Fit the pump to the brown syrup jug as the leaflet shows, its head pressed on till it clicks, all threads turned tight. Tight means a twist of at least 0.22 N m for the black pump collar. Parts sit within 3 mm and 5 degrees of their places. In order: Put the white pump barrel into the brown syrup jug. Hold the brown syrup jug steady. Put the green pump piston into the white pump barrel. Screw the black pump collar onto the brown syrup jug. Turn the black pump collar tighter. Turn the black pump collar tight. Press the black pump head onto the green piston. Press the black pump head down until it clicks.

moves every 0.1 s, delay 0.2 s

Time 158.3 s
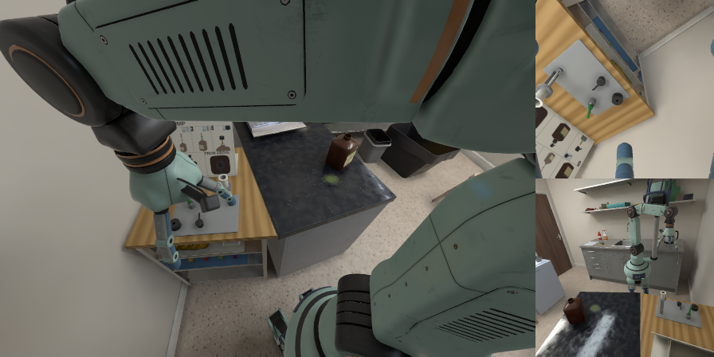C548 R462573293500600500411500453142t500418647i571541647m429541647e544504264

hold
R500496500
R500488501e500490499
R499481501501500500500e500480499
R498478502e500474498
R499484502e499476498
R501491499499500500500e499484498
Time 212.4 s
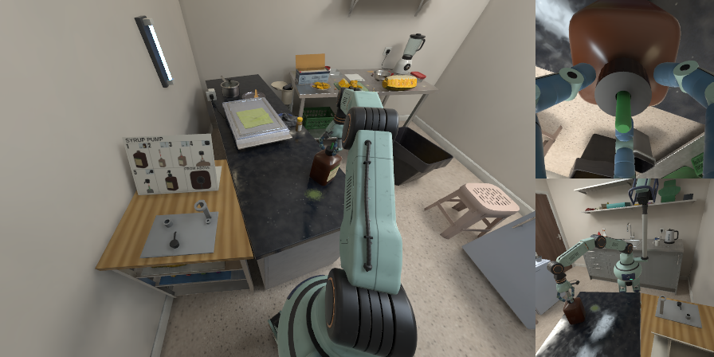C548 R579638426500600500470500595056t500464646i531518647m469518647e560558343

R500500500500490500500
hold
R500500500500500500500
Rt500504500i496498500m504498500
hold
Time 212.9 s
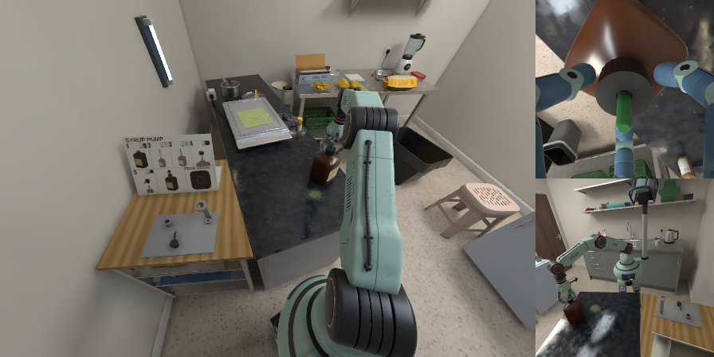C548 R579638426500600500431500572056t500464646i531518647m469518647e560557343

Rt500504500i496498500m504498500
Rt500504500i496498500m504498500
Rt500504500i496498500m504498500
Rt500499500i496498500m504498500
Rt500499500i501500500m504497500
Ri501500500m504497500
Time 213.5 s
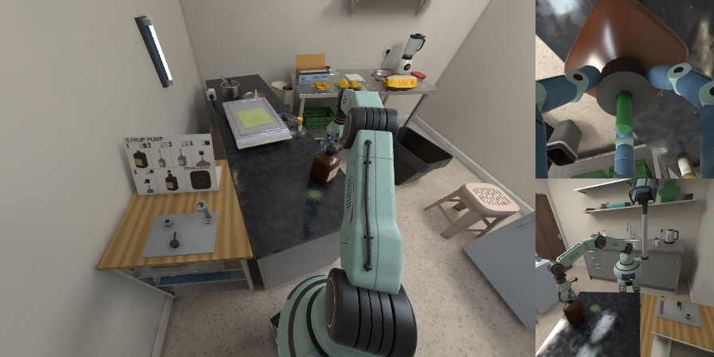C548 R579638426500600500431500572045t500469647i527516647m474515647e560557343

Rt500506498i493495497m507496497
Rt500517495i479488491m519490491
Rt500526489i468482482m529483482
Rt500527488i467481480m531482479
R500500500500503500500
R500500500500521500500m531482480
R500500500500541500500
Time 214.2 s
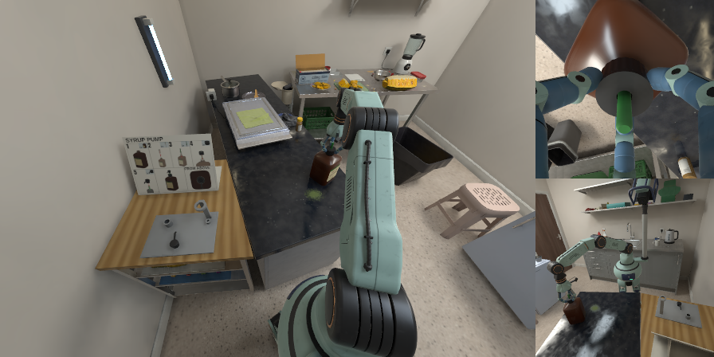C548 R579638426500600500431500572040t500471646i524515646m478513646e560558343

R500500500500550500500
R500500500500551500500
R499500500500551500500
R499500500500551500500
R499500500500551500500
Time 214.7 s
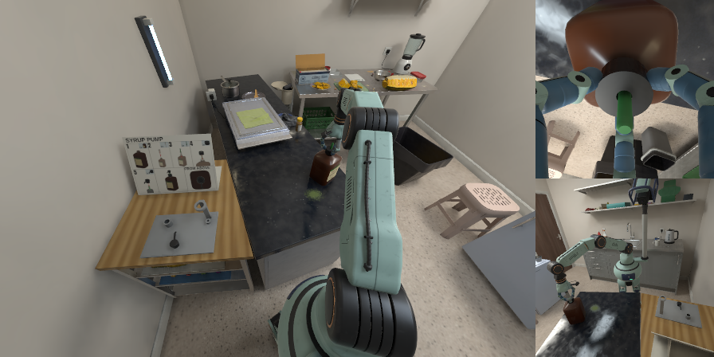C548 R580639426500600500503500600040t500471646i524515646m478512646e560558343

R499500501500550500500
R499501501500551500500
R499501501500552500500
R499501502500551500500
R499501502500551500500i470480481m531484481
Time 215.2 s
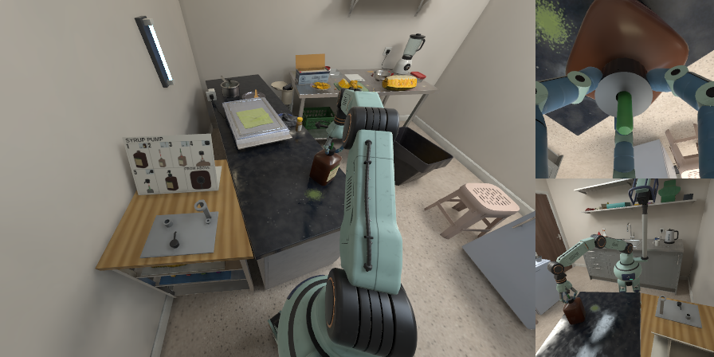C548 R580639425500600500588500547040t500471646i524515646m477512646e560557343

R499501502500551500500
R499501503500551500500
R499501503500551499500
R499501503500551499500
R500501503501551500500
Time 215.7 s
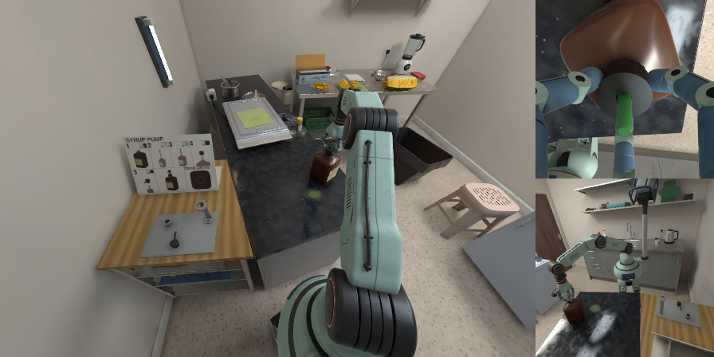C548 R579639425500600499589500454040t500471646i523515646m477513646e560558343

R501501503501547500500m532482480
R502501502500530500500
R502501500499512500500i463486480m524479482
Ri461488480m522477483
hold
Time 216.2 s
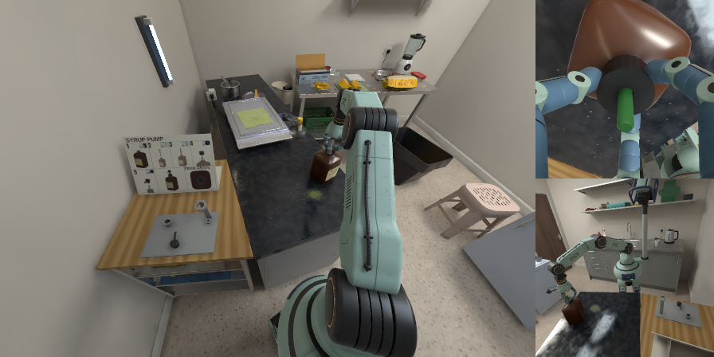C548 R579639426500600500544500410040t500471646i530510646m483517645e560558343

R502501499500499500500t500520492i471488487m519485489
R502501499500495500500t500507498i489497497m506493497
R502500499500490500500t500499500i501500500m499501500
R502499499499490500500t500497500i503501500m498502500
R502500500499493500500t500496500i504502500m497504500
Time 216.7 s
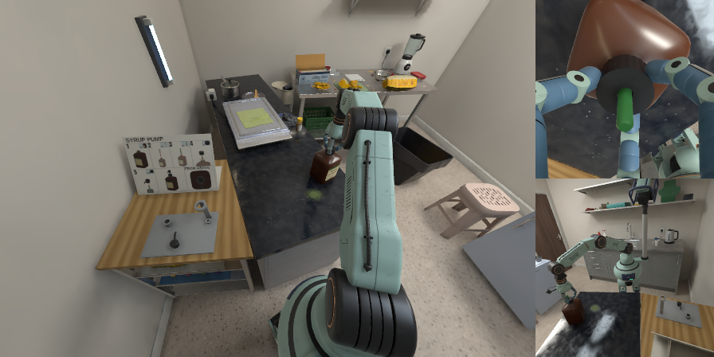C548 R579639426500600500548500413042t500469646i530510646m482516646e560557343

R501500500500496500500t500493500i505506500m487505500
R500497500t500492500i502507500m487503501
R500488499t500496500m489501501
R500478500t500501500i499503500m495499500
R500467500t500502500m498499500
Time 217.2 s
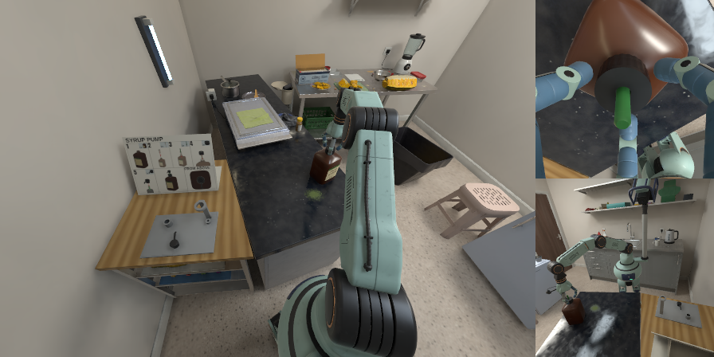C548 R579638426500600500556500417060t500460646i534517646m471520646e560557343

R496461498500498500500i499501500
R480469488500490500500
R461482477499482500500
R449493471499478500500
R446500469500476500500
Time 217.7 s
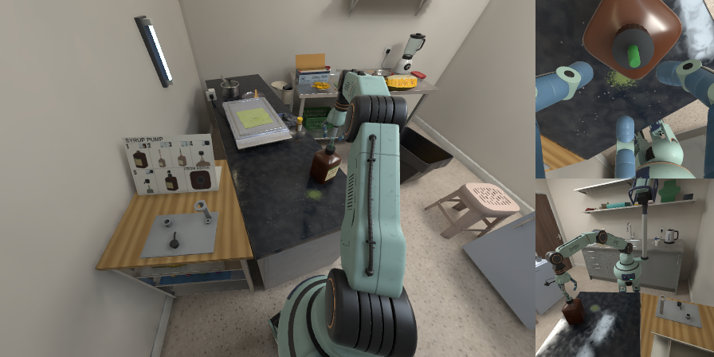C548 R573622422500600500564500424060t500462646i533519646m468519646e557549338

R446505468500475500500
R447507469499476500500
R445507469499476501500
R445508469499475501500
R446508469500475501500
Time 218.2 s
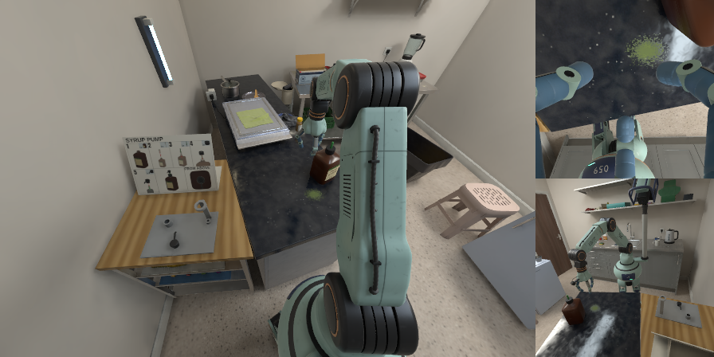C548 R544623406501600500591499460060t500462646i533519646m468519646e543530325

R447508469500476501500
R447508469499476500500
R446509469499476500500
R446509470499476501500
R447508470500476501500
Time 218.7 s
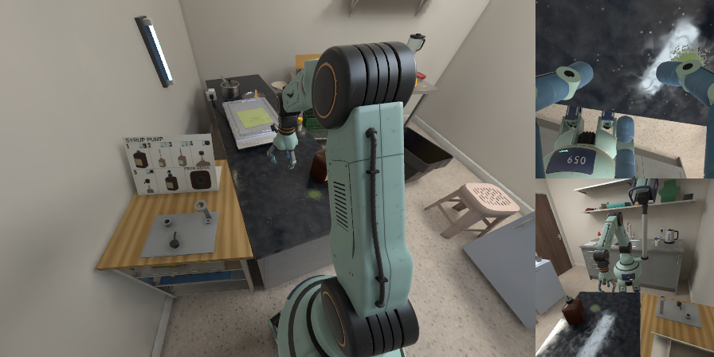C548 R511628387501600500599499510060t500462646i533519646m468519646e528522313

R447508470500476501500
R447508469499476501500
R446508469499475500500
R446508470500476500500
R446509469500476501500
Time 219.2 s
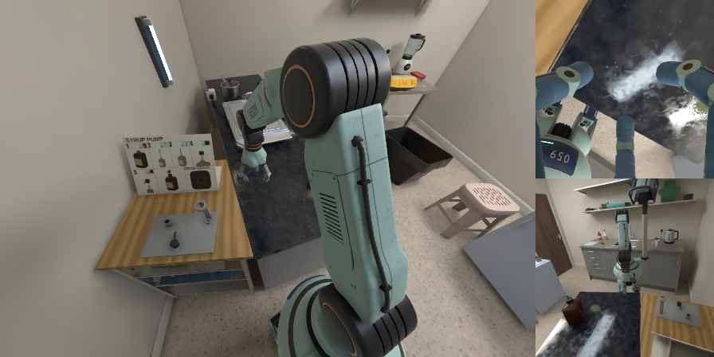C548 R482632371501600500584499554060t500462646i533519646m468519646e517521307

R447509470499476501500
R446508470499475501500
R446508470500475501500
R446509469500476501500
R446508469499476501500
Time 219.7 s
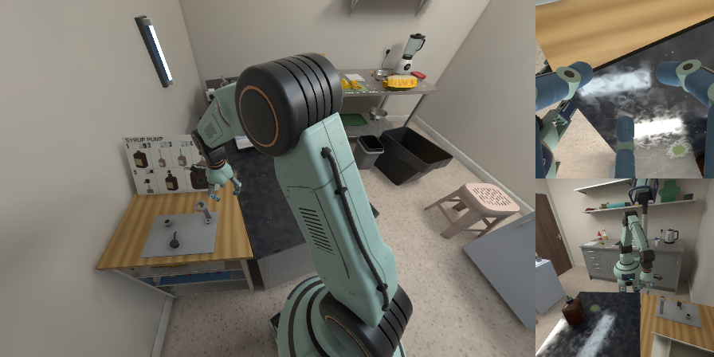C548 R455637355501600500555499584060t500462646i533519646m468519646e506524303

R447508470499476501500
R447509470500476501500
R447511470500476501500
R448516471500477501500
R454527475500479501500
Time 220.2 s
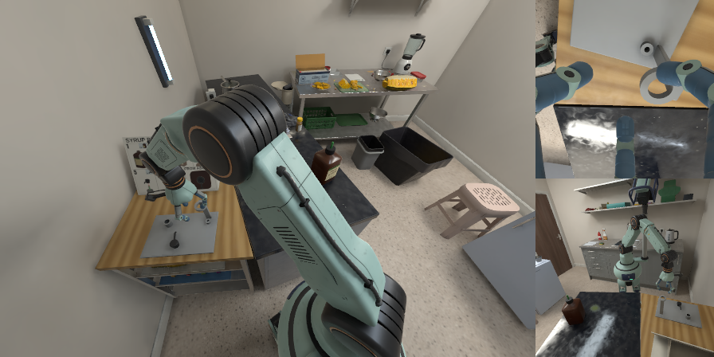C548 R425641339500600501511499599060t500462646i533519646m468519646e490531299

R461539479500482501500
R471548484499487501500
R480550489500491501500
R487541493500494501500
R492528496500497501500
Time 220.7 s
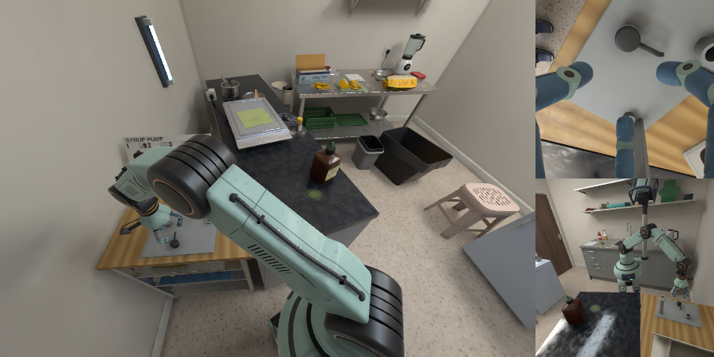C548 R403663326501600500477500597060t500462646i533519646m468519646e470552296

R497515498
hold
hold
hold
R500506501t500505500i496498500m504497500
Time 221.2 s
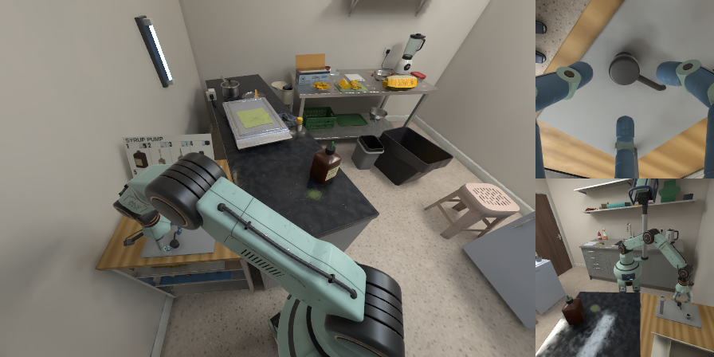C548 R401671325500600500474500597060t500462646i533519646m468519646e467557297

R500512500
R500517500i496498500
R500518500t500504500i496498500m504498500
R501517500t500504500i496498500m503498500
R500514500t500506499i492496498m507496498
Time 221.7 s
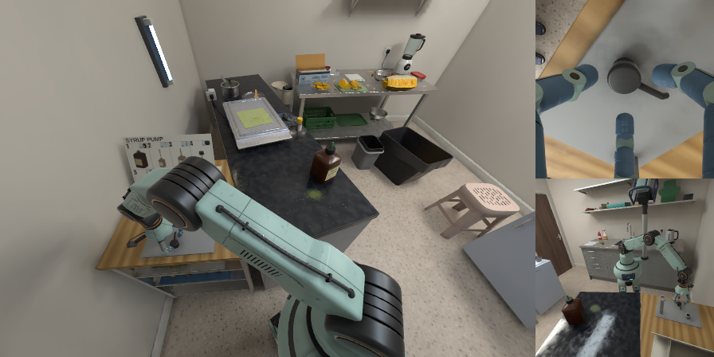C548 R401677325500600500474500597050t500467646i529517646m472516646e465562298

R500508500t500502500i498499500m502499500
Rt500508497i490494496m511494496
Rt500499501i502501501m498501501
R500500500
Rt500501501i500500502m500500502
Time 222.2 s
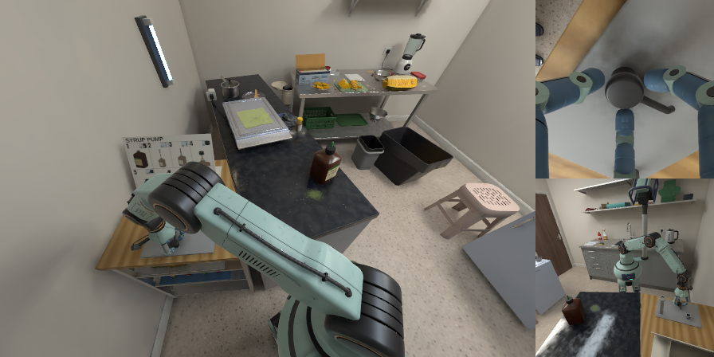C548 R401681325500600500474500597034t500474645i521513645m479512644e464564298

Rt500504500m502499501
Rt500505500
Rt500504500i496497500m504498500
Rt500504500i496498500m504498500
Rt500504500i496498500m504498500
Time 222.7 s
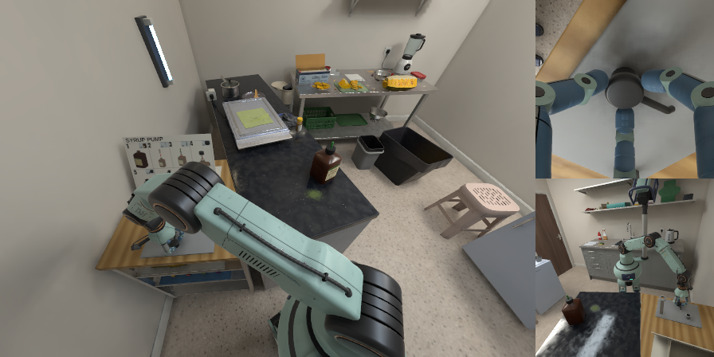C548 R401681325500600500474500597031t500477646i520512647m480512647e464564298

Rt500504499i495497498m505497498
Rt500514493i482489490m518490490
Rt500523488i472483481m528483481
Rt500525486i469482478m531482478
hold
hold
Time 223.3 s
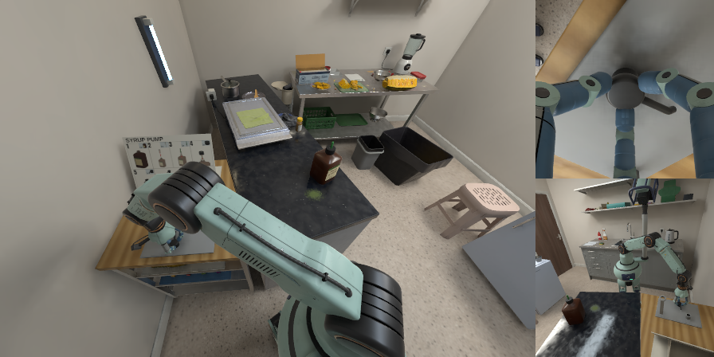C548 R401681325500600500474500597026t500480646i518511646m482511646e464564298

R500490500
R501478501
R505463502500502500500
R509452504500504500500
R513445508500506500500
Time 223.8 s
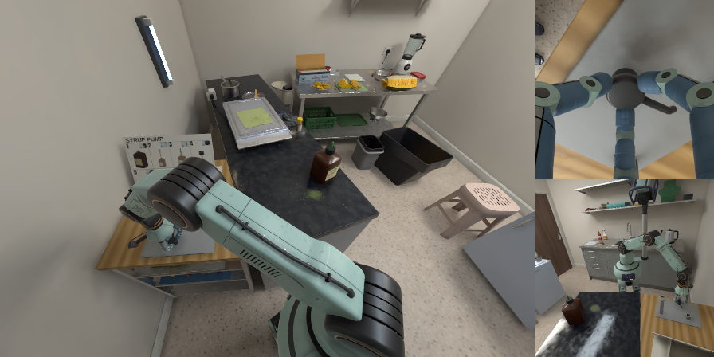C548 R402672325500600500475500597026t500480646i518510646m482511646e467557297

R518444510500508499500
R525449514499511499500
R533456519499515499500
R543471525500520499500
R549484529500523499500
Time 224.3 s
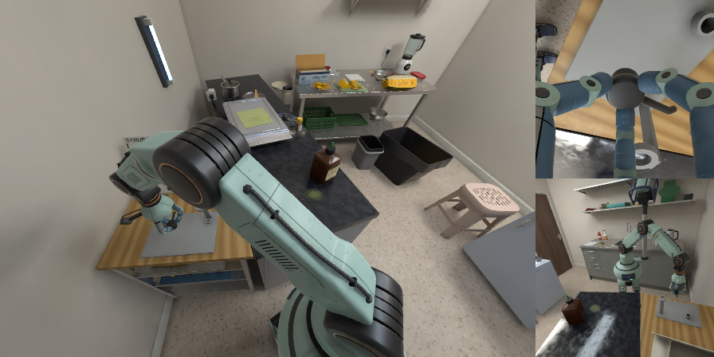C548 R414644332499600500493500600026t500480646i518510646m482511646e481538297

R552490531500524499500
R552492530500524499500
R553492530500525499500
R552493530500525499500
R552493530500524499500
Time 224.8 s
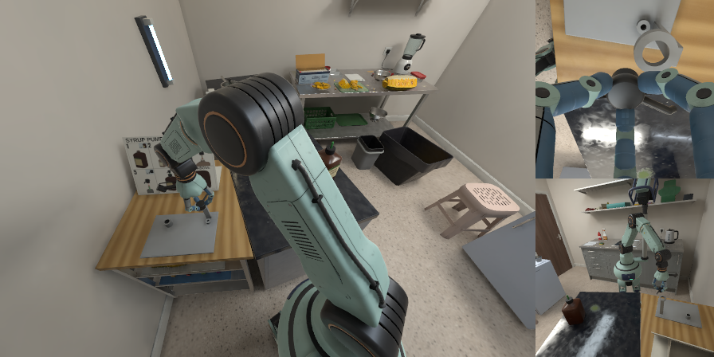C548 R439638346499600500533500594026t500480646i518510646m482511646e495528300

R552492530500524499500
R552492530500524500500
R552492530500524500500
R552492530500524499500
R552492531500524499500
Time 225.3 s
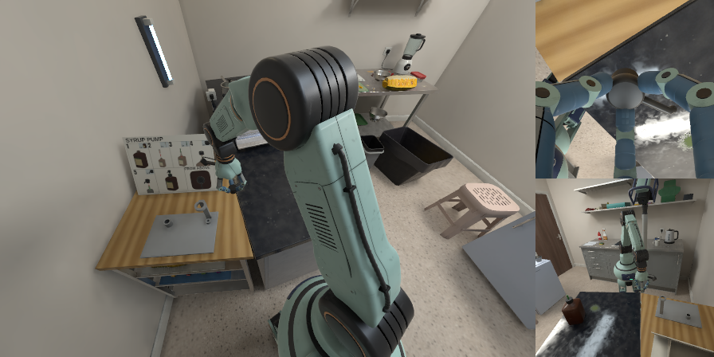C548 R471633364499600500575501566026t500480646i518510646m482511646e512521305

R552492530500524499500t500523487i469484479m529482479
R553492531501525499500
R552492530501524499500
R552493530500524499500
R552492531500524499500
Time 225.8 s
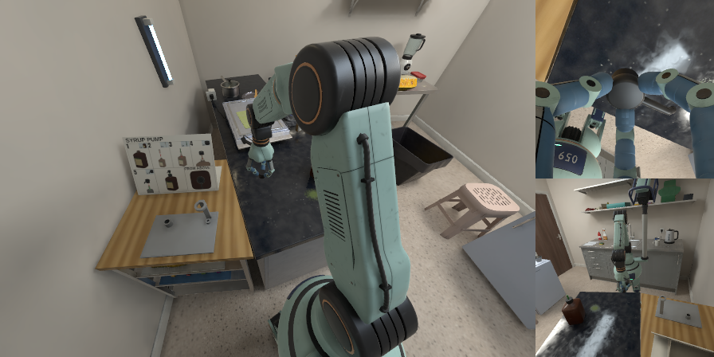C548 R497629379499600500596501530026t500480645i518511646m482511646e522521309

R552492531500524499500
R551493530500524499500
R552493530500524499500
R552492530500524499500
R552492531501524499500
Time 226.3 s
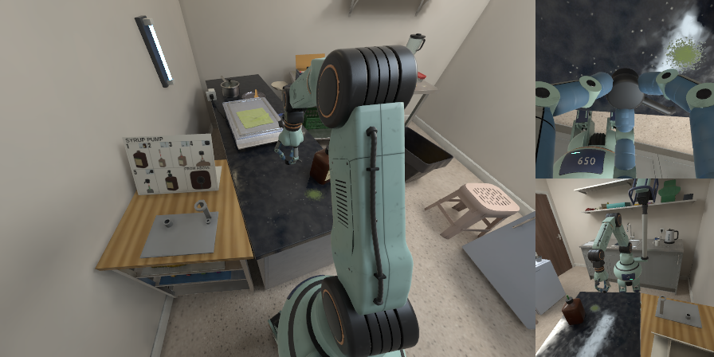C548 R525625396500600499599500484026t500480645i518511646m482511646e533524317

R553492531501525499500
R552493530500524500500
R552493530500524500500
R552493531501524499500
R550494529501523499500
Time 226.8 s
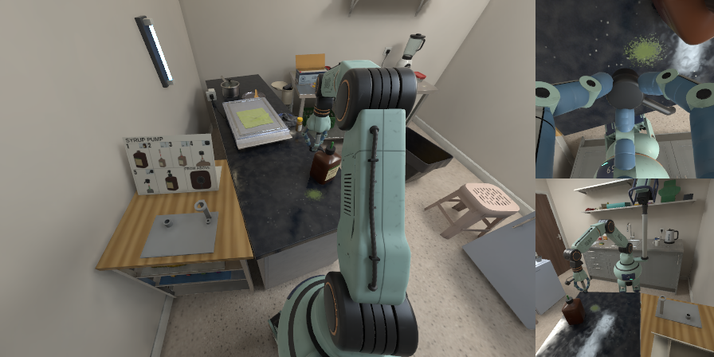C548 R557620414499600499578500438026t500480645i518511646m482511646e548536330

R546496527500521499500
R536498521500517499500
R523501514500511500500
R511500507501505500500
hold
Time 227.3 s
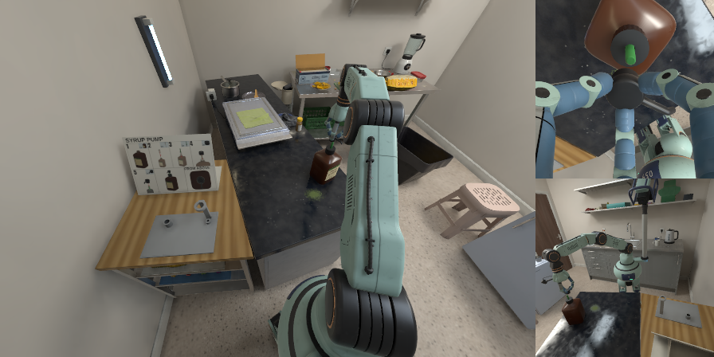C548 R579618426500600499552500415026t500480645i518511646m481511646e559555341

hold
hold
R499505501500511500500
R499510501500521500500i470483479m531483479
R499511501500517500500
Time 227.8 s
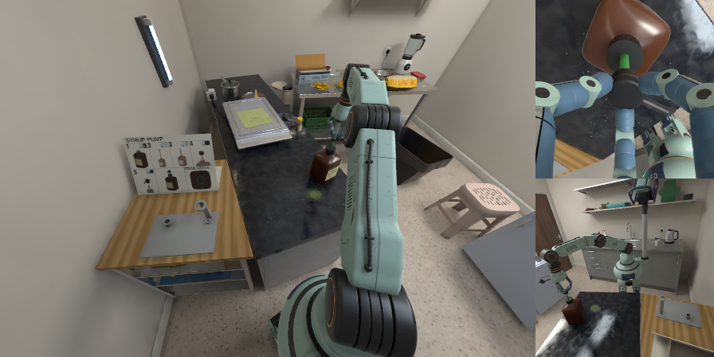C548 R580618427500600500549500413026t500480645i518511646m481511646e560556342

R500509501500508500500
R500508500
R500508500
R500507500
R500508500
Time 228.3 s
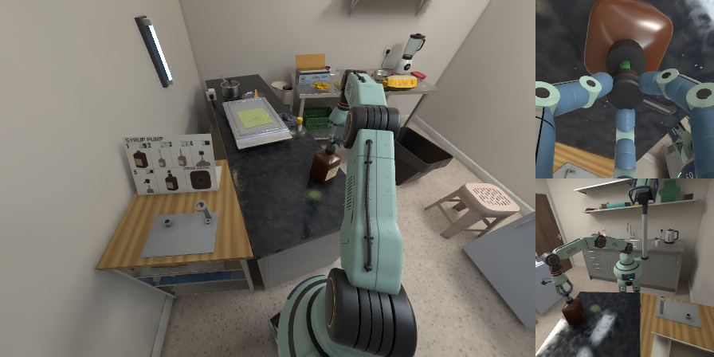C548 R580624427500600500530500405026t500480645i518511646m482511646e560557342

R500509500
R500510500
R500511500
R500513501499500500500
hold
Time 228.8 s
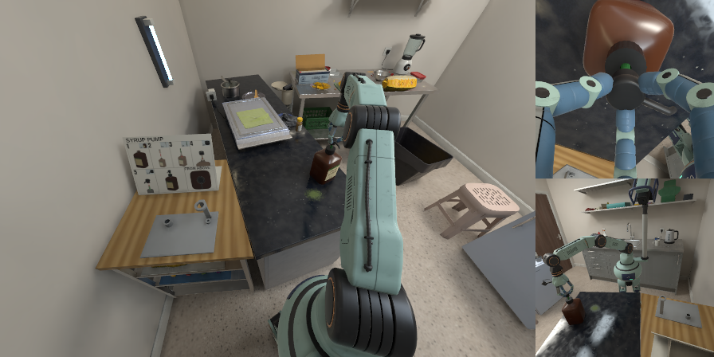C548 R580625427500600501530501405026t500480645i518511646m482511646e560556342

R500509500
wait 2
R500505500t500518491i477486485m524486485
R500501500t500506497i491495496m509495496
R500501501t500499500i501501500m499500500
R500501501t500497500i502502500m497502500
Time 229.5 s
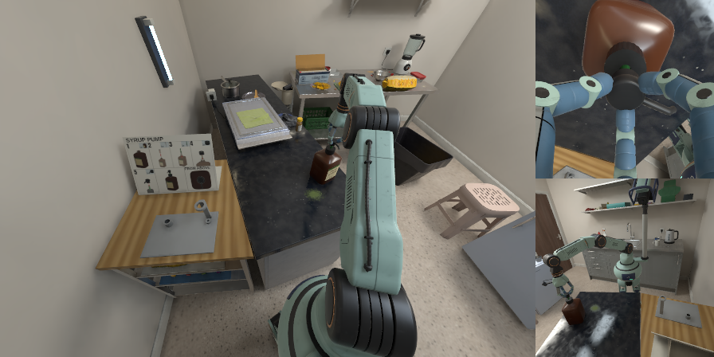C548 R580626427500600500530500405026t500480645i518511646m482511646e560557343

R499500500t500496500i504502500m496502500
R500498500t500482500i515509500m485509500
R500493500t500479501i519510500m482510500
R500486499t500484501i514508500m486507500
R499476497
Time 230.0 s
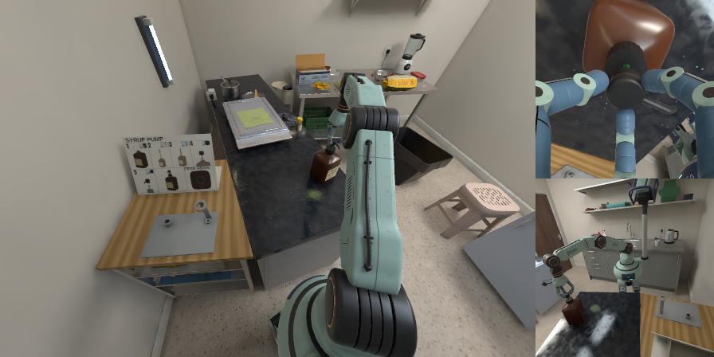C548 R580625427500600500530500405047t500468646i527516646m473516646e560557342

R499470495
R498467490
R498468487
R498475488
R498484491
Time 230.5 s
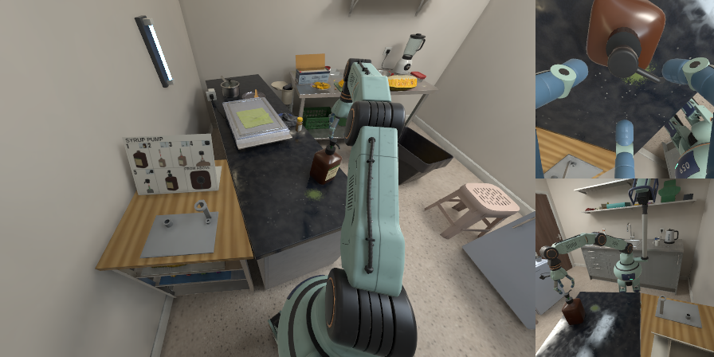C548 R579612425500600500530500405070t500457646i537522646m462521646e559552340

R499493496
R500498499
R500500500
hold
R500501501t500506500i495497500m505497500
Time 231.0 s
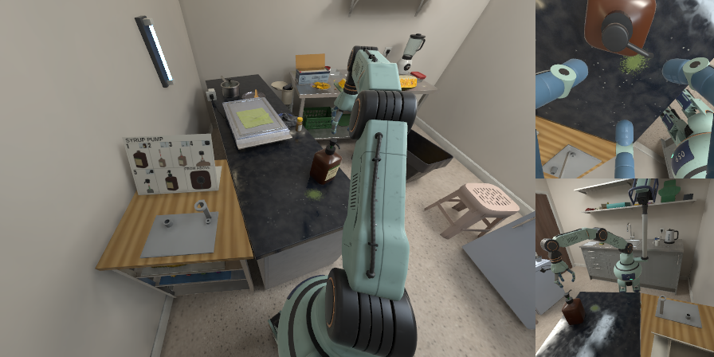C548 R578605421500600500530500405070t500457646i537522646m462521646e558546336

R501508503t500512500i490494500m510494500
R502516507t500512500m510494500
R503525511t500501500i499499500m501500500
R503531514t500504499i495497499m506497499
R502532511t500502500i497498500m503498500
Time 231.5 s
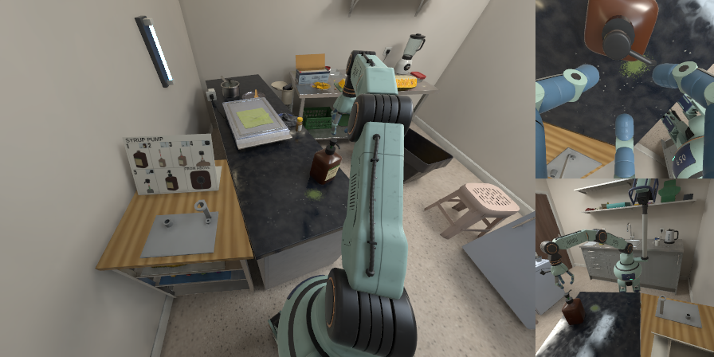C548 R579609423500600500530500405050t500468647i529517646m471516646e559548338

R502529507t500505499i496497499m505497499
R501523503t500508498i492495498m508495498
R500517501t500501500i499500500m501500500
R500509500t500504499i495497499m505497499
Rt500496502i503502502m497502502
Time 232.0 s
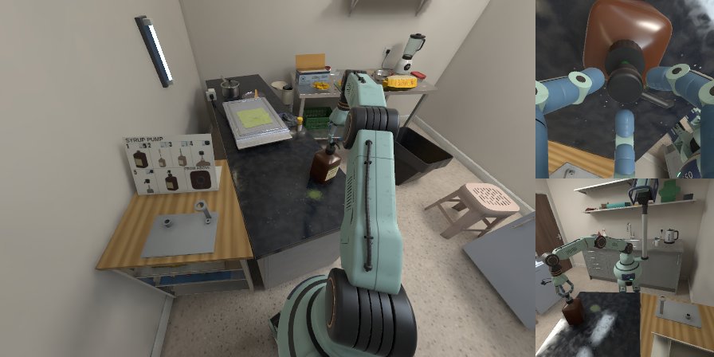C548 R580624427500600500530500405038t500474645i524513645m477513645e560557342

Rt500497501
hold
Rt500504500i497498500m504498500
hold
Ri496498500
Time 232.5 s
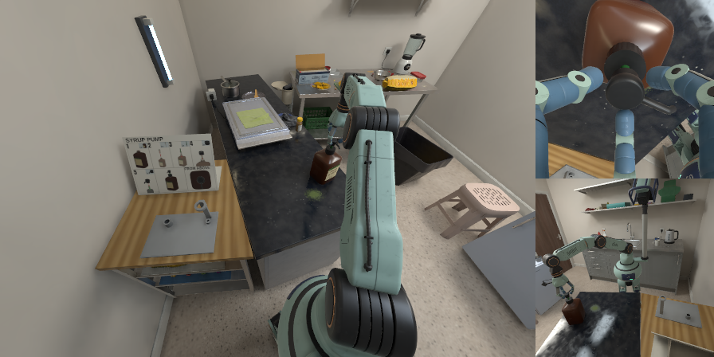C548 R580626427500600500530500405043t500471646i525515647m475514647e560557342

Rt500504500i496498500m504498500
Rt500504500i496498500m504498500
Rt500504500i496498500m504498500
Rt500501499i498499499m502499499
Rt500505498i493496497m507496497
Rt500509496i488493494m512493494
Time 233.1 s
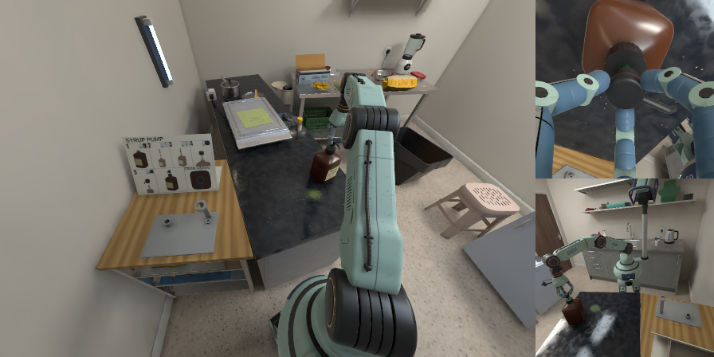C548 R580626427500600500530500405029t500478646i520511646m481511647e560557342

Rt500511496i486492493m514492493
Rt500510496
Ri487493494
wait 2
R500500500500494500500
R500500500500488500500
R500500500500486500500
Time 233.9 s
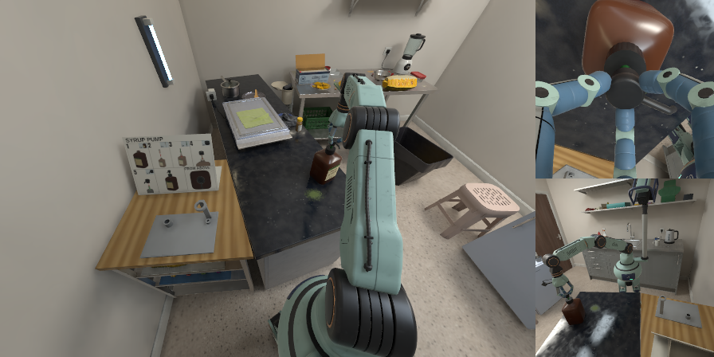C548 R580626427500600500533500406028t500478646i519511646m482511646e560557342

R500500500500486500500
R500500500500491500500
hold
hold
R500499500t500507497i490495496m510494496
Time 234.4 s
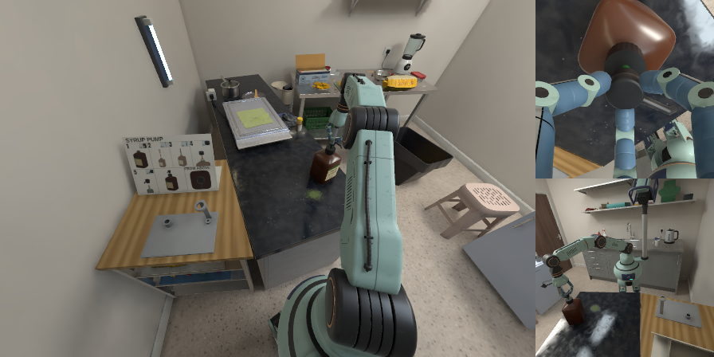C548 R580626427500600500550500414028t500478646i519511646m482511646e560557342

Rt500502499i497498499m503498499
R500499500t500499500i501501500m499501500
R500499500t500497500i503502500m497502500
R500499500t500495500i504502500m496503500
R500497500t500483500i515509500m484509500
R500491500t500482500i516509500m484509500
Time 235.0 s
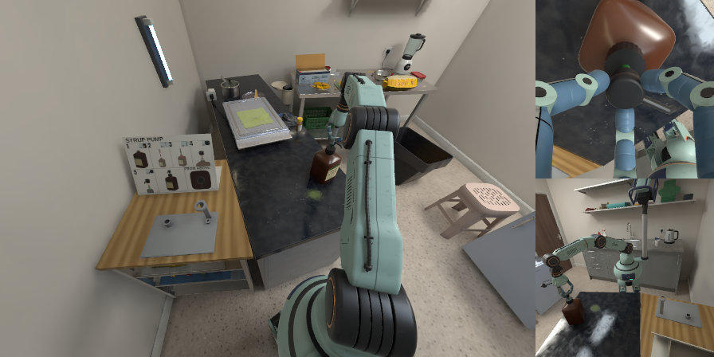C548 R580625427500600500550500414034t500475646i522513646m479513646e560557342

R500484500t500486500i513507500
R500476498
R499469495i502501500
R498465490
R497465487
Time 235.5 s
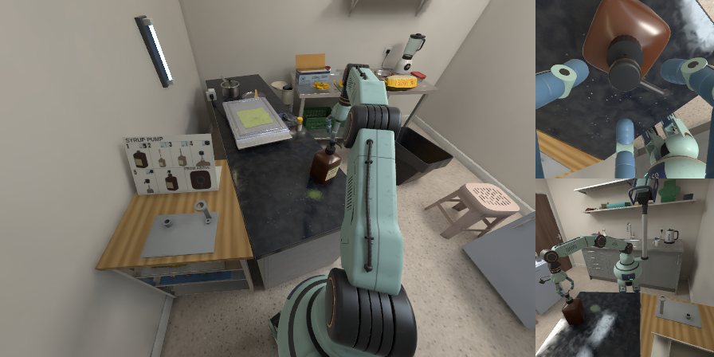C548 R580617426500600500550500414069t500458646i537521646m464521647e560556342

R497473488
R498482491
R499491495
hold
hold
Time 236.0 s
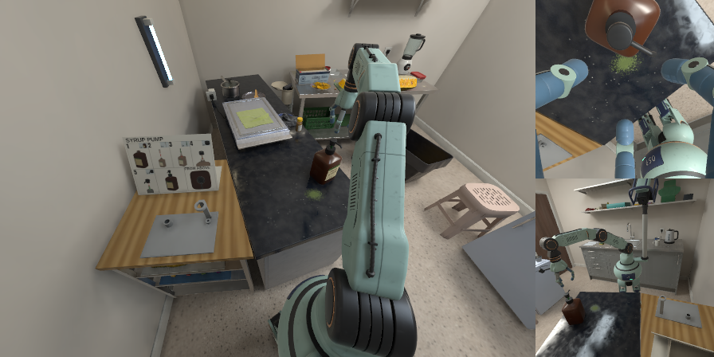C548 R578602421500600500550500414070t500457646i537521646m463522647e559547337

hold
hold
hold
hold
hold
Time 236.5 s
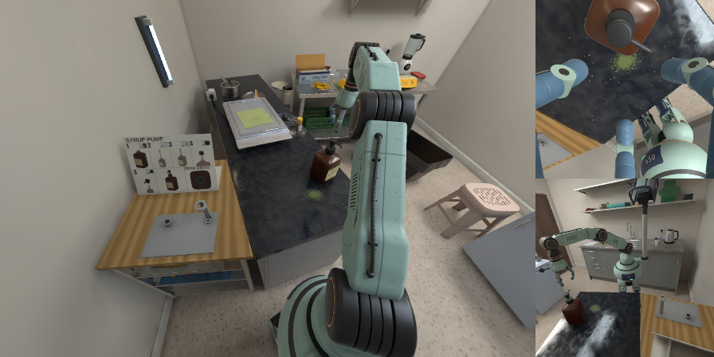C548 R578602421500600500550500414070t500457646i537521646m463522647e559546336

hold
hold
hold
hold
hold
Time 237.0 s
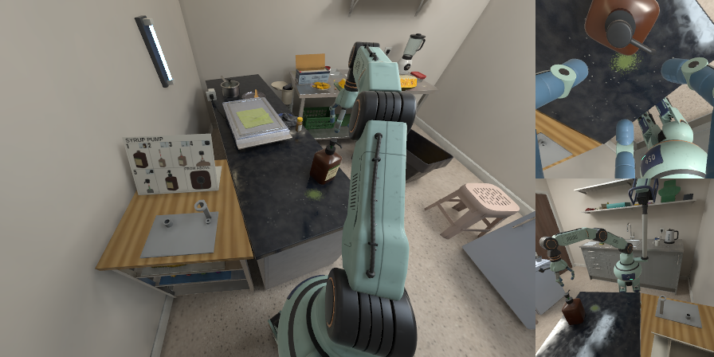C548 R578602421500600500550500414070t500457646i537521646m463522647e559546336

done
